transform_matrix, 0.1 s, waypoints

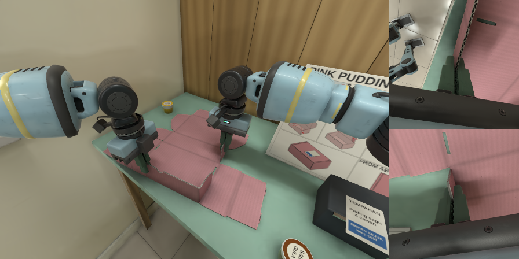R 599 -97 48, -6 3 -100, 47 88 0, 2. L 517 133 51, -5 -10 -99, 88 -47 0, 3. Base. Head 0 38. Camera 229 0 407, 79 0 -62, 0 -100 0
right matrix: -0.879 0.472 -0.063 0.599 0.471 0.882 0.032 -0.097 0.071 -0.001 -0.998 0.048; gripper: 0.002
left matrix: 0.468 0.882 -0.052 0.517 0.877 -0.471 -0.100 0.133 -0.113 0.002 -0.994 0.051; gripper: 0.003
base: 0.000 0.000 0.000
head: -0.004 0.663

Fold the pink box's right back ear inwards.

right matrix: -0.880 0.471 -0.063 0.597 0.470 0.882 0.030 -0.105 0.070 -0.003 -0.998 0.048; gripper: 0.000
left matrix: 0.464 0.884 -0.055 0.518 0.878 -0.468 -0.100 0.127 -0.114 -0.002 -0.993 0.051; gripper: 0.000
base: -0.001 0.000 0.000
